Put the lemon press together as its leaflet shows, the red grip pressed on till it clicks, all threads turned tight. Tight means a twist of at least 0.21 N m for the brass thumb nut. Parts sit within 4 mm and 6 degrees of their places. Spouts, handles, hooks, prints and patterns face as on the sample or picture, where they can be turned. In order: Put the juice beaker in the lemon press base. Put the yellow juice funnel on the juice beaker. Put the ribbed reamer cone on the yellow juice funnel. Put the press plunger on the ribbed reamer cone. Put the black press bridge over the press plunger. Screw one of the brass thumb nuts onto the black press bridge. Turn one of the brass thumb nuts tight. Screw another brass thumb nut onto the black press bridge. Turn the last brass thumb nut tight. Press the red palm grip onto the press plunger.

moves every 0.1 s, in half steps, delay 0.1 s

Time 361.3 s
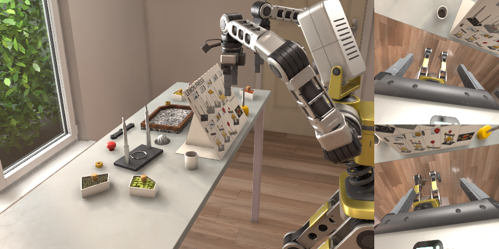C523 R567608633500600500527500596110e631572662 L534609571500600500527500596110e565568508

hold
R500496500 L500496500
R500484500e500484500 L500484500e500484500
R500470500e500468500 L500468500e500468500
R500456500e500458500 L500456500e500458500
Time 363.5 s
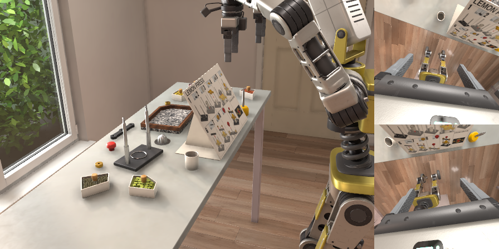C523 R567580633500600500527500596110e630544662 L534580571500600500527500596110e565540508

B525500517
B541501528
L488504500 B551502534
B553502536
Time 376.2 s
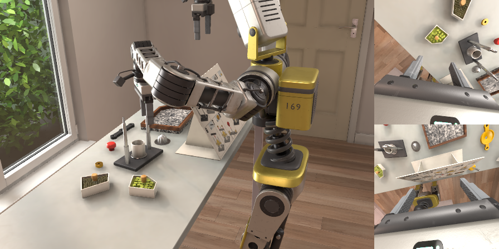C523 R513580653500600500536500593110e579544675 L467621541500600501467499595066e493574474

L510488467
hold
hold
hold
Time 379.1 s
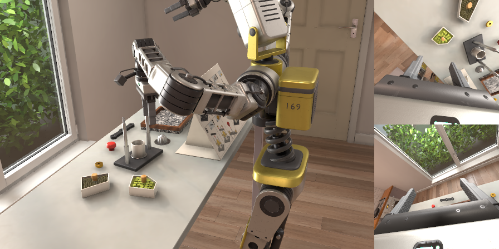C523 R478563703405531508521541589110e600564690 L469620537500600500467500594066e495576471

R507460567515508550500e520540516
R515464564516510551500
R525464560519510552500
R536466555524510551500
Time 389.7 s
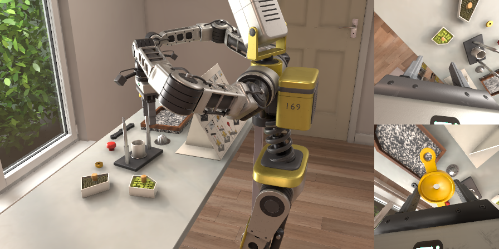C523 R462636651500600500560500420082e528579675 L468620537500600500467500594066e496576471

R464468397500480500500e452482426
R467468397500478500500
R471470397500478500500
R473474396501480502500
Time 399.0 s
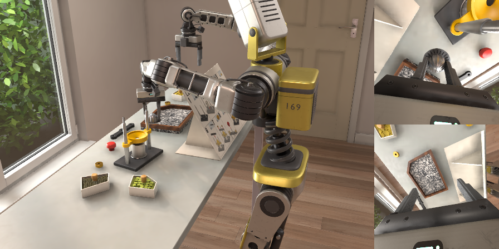C523 R498619697500600499586500450097e569580698 L457656634500600500401500486041e481590566

L443420468
L448422460
L455424448500498500500
L466428436
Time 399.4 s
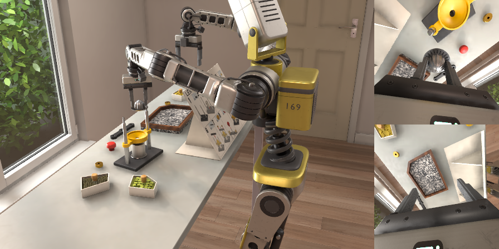C523 R498619697500600499586500450097e569580698 L446639625500600500401500485041e479583561

L482440424
L500456415e481448408
L515492412500498500500
L523528418
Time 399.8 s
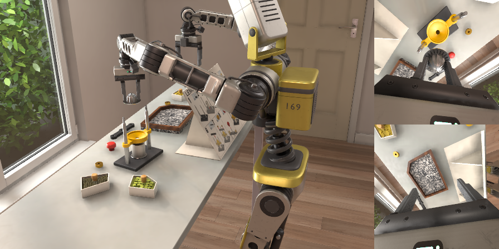C523 R498619697500600499586500450097e569580698 L445630608499600501401499484041e474573541

L521564441
L515582464
L509578485
L504558495499498498500
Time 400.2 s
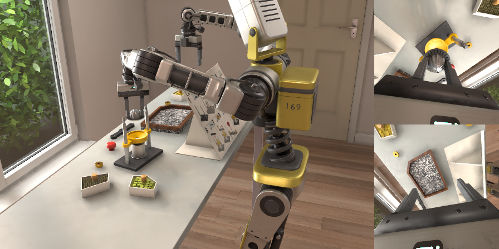C523 R498619697500600499586500450097e569580698 L448645599500600500401500484041e471577531

L502530499
L500510500
hold
L500500500
L500502500
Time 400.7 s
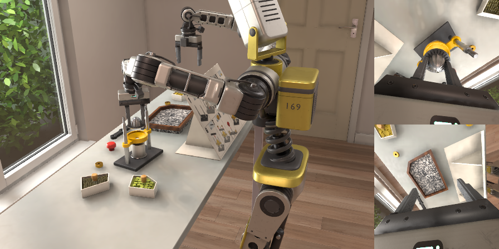C523 R498619697500600500586500450097e569580698 L448649598500600500401500483041e471579532

L498518501
L497536499
L497544499
L498540501501500502500
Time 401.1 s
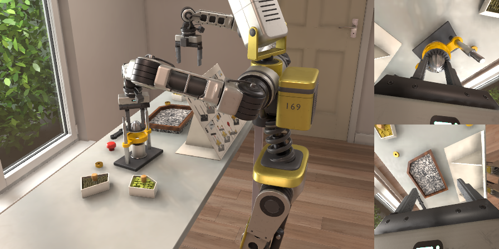C523 R498619697500600500586500450097e569580698 L448655598500600500401500483041e470582532

L500532500
L500522500
hold
L500502500
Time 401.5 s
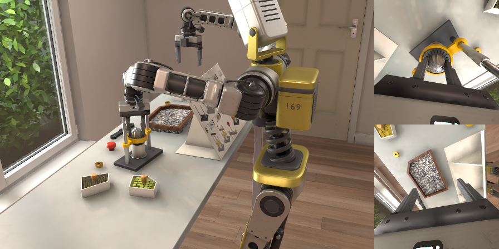C523 R498619697500600500586500450097e569580698 L448660598500600500401500483041e469584533

hold
hold
L500502500500500500512
hold
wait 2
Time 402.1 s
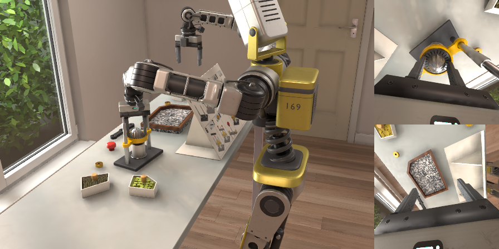C523 R498619697500600500586500450097e569580698 L448660598500600500401500483053e469584533

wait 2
R500478500 L500470500
R500456500 L500438500
R500436500 L500412500
R500430500 L500402500e515452497
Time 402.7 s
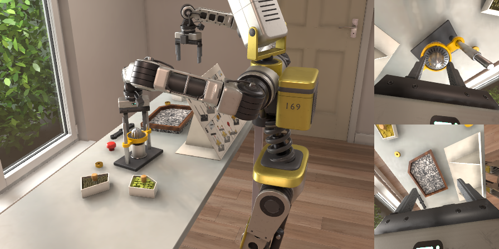C523 R498611697500600499586500450097e568577697 L448649598499600500401500483053e470579531

R500440500 L500394500
R499458498 L501394502
R500478500 L500394500
L500394500
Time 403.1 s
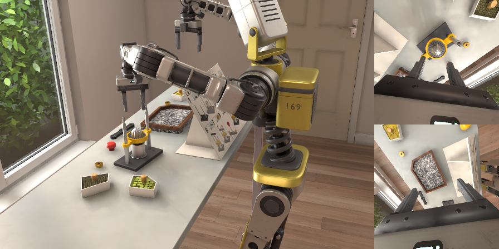C523 R498602697500600499586500450097e565573695 L448630598500600500401500483053e474570531

L500396500
L500400500
L500418500
L500440500
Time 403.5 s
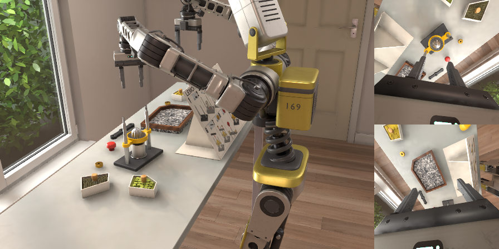C523 R498602697500600500586500450097e565573695 L448608598500600500401500483053e478563534

L500470500
L500490500
hold
hold
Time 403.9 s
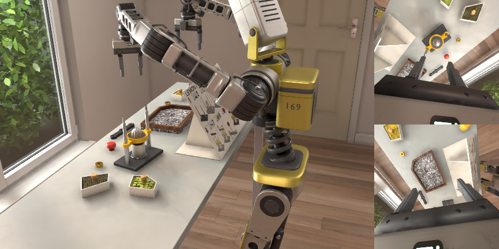C523 R498602697500600500586500450097e565573695 L448602598500600500401500483053e479561535

B496500495
B485500482
L503500501 B471501464
L508496502 B459502448
R510496501 L508496502 B453502440
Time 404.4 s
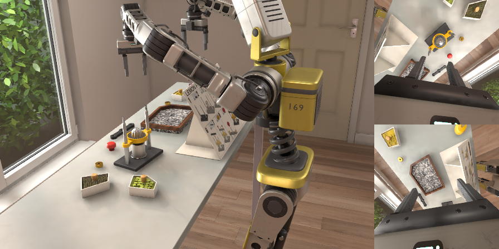C523 R514602699500600499583500444097e587573691 L457602604500600500401500490053e486562540

B454502441
B461502451
R494502499 B474502466
B489501484
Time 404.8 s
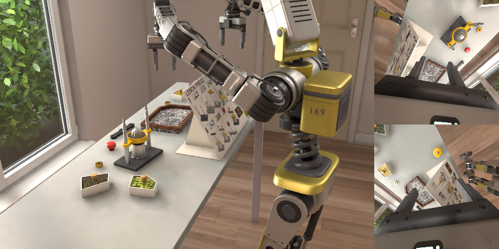C523 R554601699499600500572500431097e620573680 L482602614499600500400499506053e497561546

R491502501 L493504500 B500500492
L493504500 B506500486
R498502501 B508500473
L504498502 B509499460
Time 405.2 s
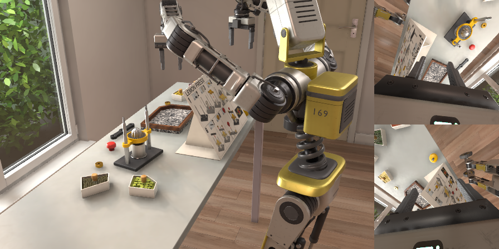C523 R558602700500600500569500428097e624573680 L483602619500600500401500510053e495562551

R504500502 B510499449
B512499440
B514499433
R502500499 L501500502 B515499428
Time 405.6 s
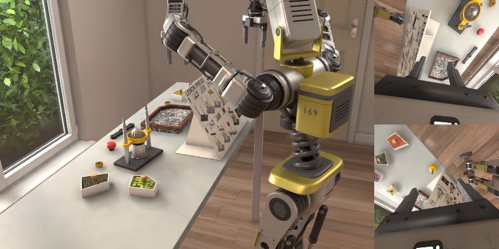C523 R578602708500600500557500418097e641573677 L491602639500600500403500526053e492562572

B516499424
R503500501500502500500 B516499422
B516499421
R500500500 B516499422
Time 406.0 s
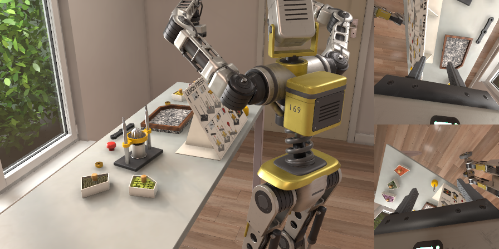C523 R608602713499600500536500407097e662574668 L507602666500600500412500547053e493562600

B516499426
B515499432
B513499439
L499500498 B511499447
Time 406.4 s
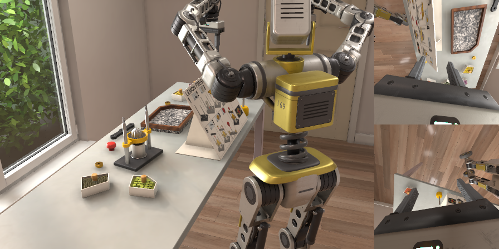C523 R638602711499600500513500401097e678574657 L529602689500600500425500566053e499562625

R497498499 B509499456
B507500467
L497500499 B504500479
R497500499 B502500491
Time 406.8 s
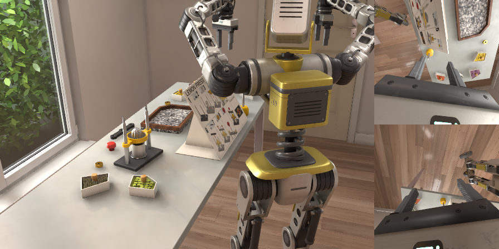C523 R650602708499600500504500400097e685573650 L540602697500600500432500574053e504562637

R497500499500498500500 L496498498
hold
hold
hold
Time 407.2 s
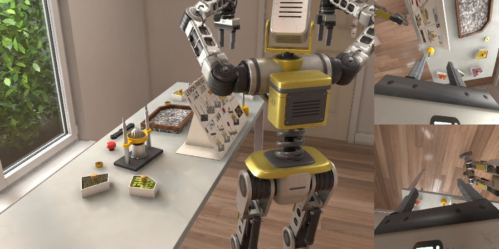C523 R651602708499600500504500400097e685573650 L541602697500600500433500574053e504561637

hold
R471516500500490500460 L477494486
R439532501500478500460 L454488473
R413542499500470500463 L433480460
